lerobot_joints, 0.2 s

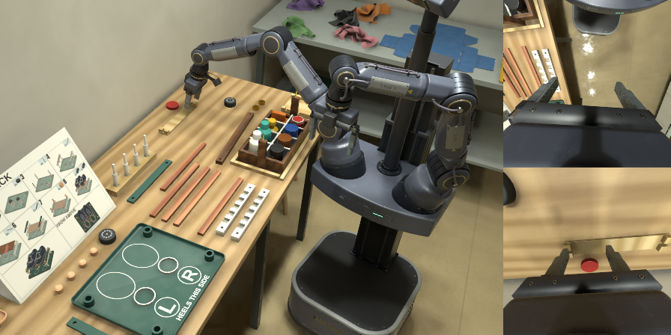R joints 88 30 10 63 -9 55 0, 134 -795 57, 4 -22 -97, 98 20 0, 71. L joints -45 33 10 64 -17 100 54, 371 -73 321, 0 0 -100, 0 100 0, 110. Torso joints 447. Base. Camera 1483 401 1175, -65 -43 -63, -58 81 5
{"right_j1.pos": 88.1, "right_j2.pos": 30.2, "right_j3.pos": 9.7, "right_j4.pos": 62.9, "right_j5.pos": -8.7, "right_j6.pos": 54.5, "right_j7.pos": -0.3, "right_grip.pos": 64, "left_j1.pos": -45.4, "left_j2.pos": 32.5, "left_j3.pos": 9.5, "left_j4.pos": 64.1, "left_j5.pos": -16.9, "left_j6.pos": 100.0, "left_j7.pos": 53.7, "left_grip.pos": 100, "t1.pos": 447.5, "forward.pos": 0.0, "left.pos": 0.0, "turn_left.pos": 0.0}

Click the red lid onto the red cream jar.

{"right_j1.pos": 85.5, "right_j2.pos": 40.2, "right_j3.pos": 8.1, "right_j4.pos": 45.1, "right_j5.pos": -9.3, "right_j6.pos": 60.0, "right_j7.pos": 1.6, "right_grip.pos": 64, "left_j1.pos": -45.4, "left_j2.pos": 32.6, "left_j3.pos": 9.5, "left_j4.pos": 64.1, "left_j5.pos": -16.9, "left_j6.pos": 100.0, "left_j7.pos": 53.7, "left_grip.pos": 100, "t1.pos": 447.5, "forward.pos": -0.2, "left.pos": -0.1, "turn_left.pos": 0.0}
